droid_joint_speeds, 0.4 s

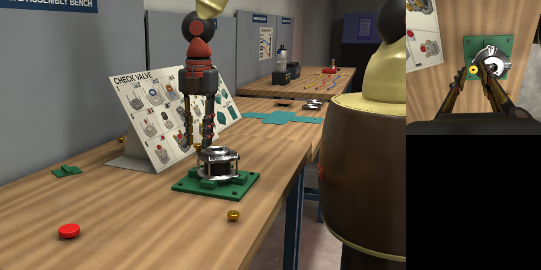R joints 1 14 36 103 0 27 -74, 516 -10 118, 1 0 -100, -95 31 -1, 34. Torso joints 332. Base. Camera 424 966 390, 8 -96 -26, -100 -8 0

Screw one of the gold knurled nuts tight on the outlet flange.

[0.00, 0.00, 0.00, 0.00, 0.00, 0.00, 0.00, 1.00, 0.000, 0.000, 0.000, 0.000]
